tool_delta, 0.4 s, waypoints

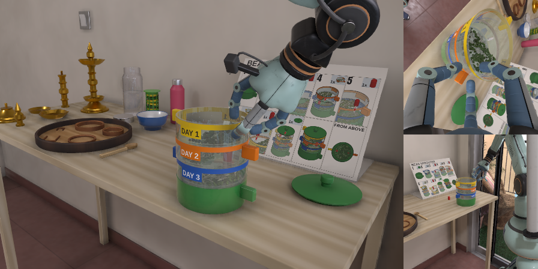R 78 158 577, -42 75 51, 43 -32 84, 35, tips 0 -26 146, 22 13 146, -22 13 146. Base. Camera 341, 1 30 96, 100 -2 0

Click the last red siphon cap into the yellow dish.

R538541469503495512491t500503500i497498499m503498500 B500500500
